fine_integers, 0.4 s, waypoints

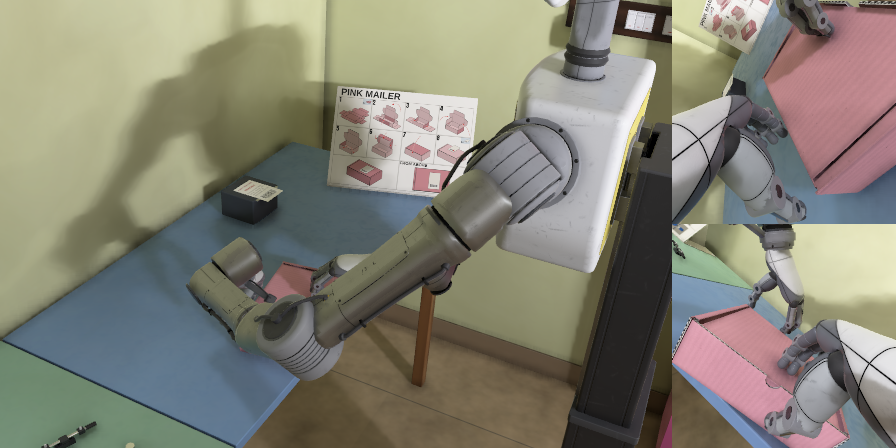R 476 -4 77, 34 9 -93, 90 25 35, 57, tips 13 14 134, 25 87 136, 7 87 136, -11 83 131. L 646 110 73, 37 6 -93, -14 99 1, 82, tips 11 -2 134, 25 -100 135, 7 -100 135, -11 -100 131. Base. Camera -113 1178 1051, 38 -77 -51, -89 -46 3
47583,-417,7709,17475,22986,4151,5697,1254,1371,13388,2472,8690,13552,692,8686,13568,-1132,8316,13126,64596,11044,7299,-1844,27540,524,8213,1062,-180,13369,2489,-10021,13518,665,-10004,13513,-1112,-10044,13109,0,0,0

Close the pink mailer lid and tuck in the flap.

47560,-395,7081,17470,22983,4156,5548,1220,1374,13385,2475,8764,13550,692,8286,13568,-1128,8328,13127,64565,11014,7321,-1839,27534,557,8202,1053,-142,13338,2512,-9973,13497,663,-9968,13514,-1108,-10019,13109,-70,56,-3
